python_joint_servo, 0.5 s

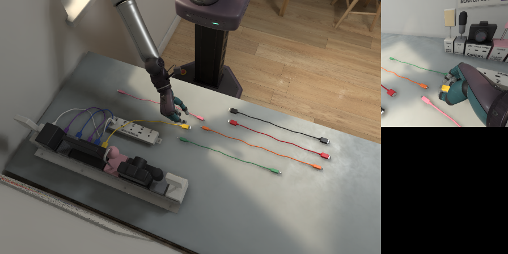R joints 53 79 51 109 -36 -4 2, 522 99 840, -9 65 -75, 99 13 -1, 12, tips 14 28 124, 15 66 125, 6 43 74, -10 40 66, -21 39 59. Torso joints 733. Base. Camera 969 316 1797, -39 -17 -90, -37 93 -1
arm.servo_j([0.930, 1.387, 0.895, 1.907, -0.623, -0.078, 0.031])
arm.gripper.move(0.012)
arm.move_thumb(0.014, 0.028, 0.124)
arm.move_index(0.015, 0.066, 0.125)
arm.move_middle(0.006, 0.043, 0.074)
arm.move_ring(-0.010, 0.040, 0.066)
arm.move_little(-0.021, 0.039, 0.059)
torso.move(0.733)
base.move(0.000, 0.000, 0.000)

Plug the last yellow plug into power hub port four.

arm.servo_j([0.931, 1.411, 0.892, 1.894, -0.631, -0.078, 0.020])
arm.gripper.move(0.011)
arm.move_middle(0.006, 0.044, 0.074)
